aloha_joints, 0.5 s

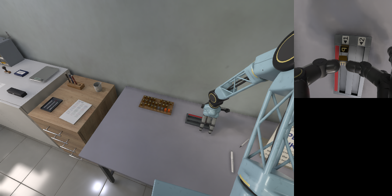R joints 15 43 16 113 -44 20 -139, 709 -41 807, 17 -6 -98, -98 7 -18, 10, tips 0 -18 158, 30 100 175, 0 16 160, -30 95 176. Torso joints 493. Camera 18 224 1645, 67 17 -72, 25 -97 0
[0.267, 0.751, 0.282, 1.970, -0.764, 0.350, -2.435, 0.07, 0.000, -0.018, 0.158, 0.030, 0.100, 0.175, 0.000, 0.016, 0.160, -0.030, 0.095, 0.176, 0.493]

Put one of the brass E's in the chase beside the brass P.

[0.236, 0.764, 0.237, 1.976, -0.793, 0.301, -2.401, 0.00, 0.000, -0.013, 0.155, 0.030, 0.100, 0.175, 0.000, 0.008, 0.156, -0.030, 0.095, 0.176, 0.493]
